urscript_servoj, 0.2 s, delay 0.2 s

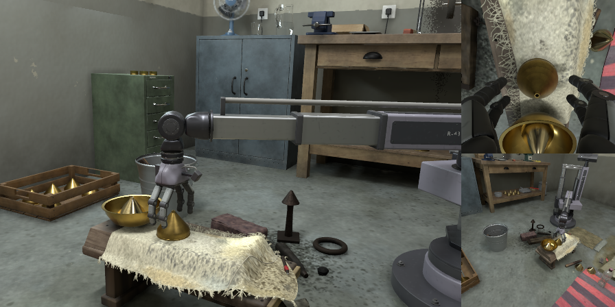R joints 13 198 198 0 -90 -58, 903 -196 272, 0 0 -100, 71 70 0, 100, tips 18 -58 146, 18 58 147, -18 58 147, -18 -58 147. Torso joints 188. Camera 1055 792 662, -29 -93 -21, -96 29 3
servoj([0.2261, 0.198, 0.198, 0.0024, -1.5739, -1.0058])
rq_move(52)
set_thumb([0.018, -0.058, 0.146])
set_index([0.018, 0.058, 0.147])
set_middle([-0.018, 0.058, 0.147])
set_ring([-0.018, -0.058, 0.147])
set_torso([0.188])

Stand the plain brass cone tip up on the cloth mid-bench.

set_torso([0.236])
